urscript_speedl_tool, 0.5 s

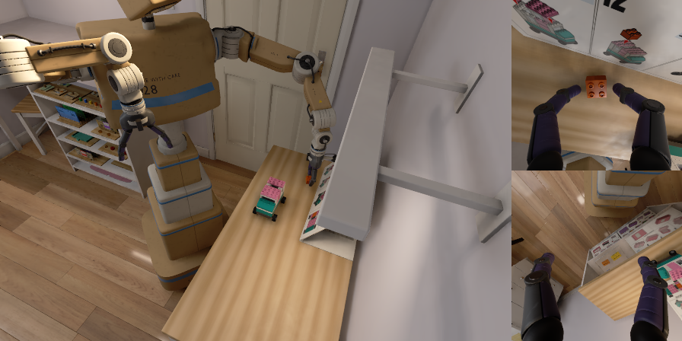R -314 580 670, 0 100 0, 89 0 46, 126, tips 0 -74 146, 0 74 147. L 277 856 848, 0 100 1, -6 1 -100, 49, tips 0 33 146, 0 -32 146. Base. Camera 1660, 3 70 72, 100 -5 0

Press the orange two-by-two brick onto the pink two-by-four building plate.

speedl(in_tool([0.000, 0.000, 0.000, 0.00, 0.00, 0.00]), a=5) # right
rq_move(0) # right
set_thumb([0.000, 0.000, 0.000]) # right
set_index([0.000, 0.000, 0.000]) # right
speedl(in_tool([-0.001, 0.000, 0.003, 0.00, 0.01, -0.02]), a=5) # left
rq_move(177) # left
set_thumb([0.000, -0.011, 0.000]) # left
set_index([0.000, 0.009, 0.000]) # left
set_base([0.000, 0.000, 0.000])
